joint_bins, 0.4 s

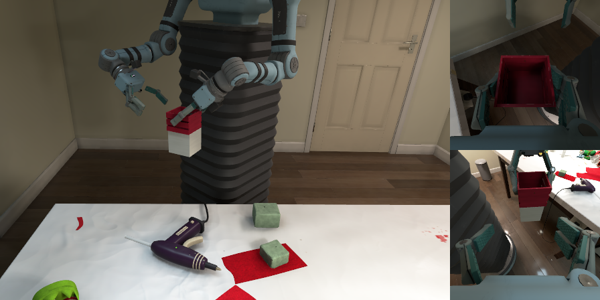R joints 20 1 65 57 -98 79, 365 -32 165, -17 82 -54, 98 21 0, 110. L joints 0 10 98 -126 83 -72, 356 104 159, 21 -69 -70, -96 -29 0, 79. Torso joints 483. Camera 987 814 485, -69 -59 -42, -66 75 5

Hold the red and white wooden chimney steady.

128 128 128 128 128 128 234 130 104 129 107 141 121 148 128
